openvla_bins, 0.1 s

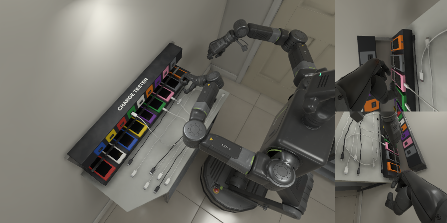R 276 -322 1195, -7 31 95, -93 33 -17, 5, tips 18 32 106, 18 62 108, 7 44 74, -10 41 66, -21 39 59. L 78 -130 1118, -67 53 53, 30 84 -46, 12, tips 17 -28 106, 17 -66 108, 7 -43 74, -10 -40 66, -22 -39 59. Base. Camera 1049, -1 -48 -88

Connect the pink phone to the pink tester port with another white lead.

128 128 128 128 128 128 14 128 128 128 128 128 128 128 128 128 128 128 128 128 128 128 130 131 132 128 120 116 31 128 128 128 128 128 128 128 128 128 128 128 128 128 128 128 128 128 128
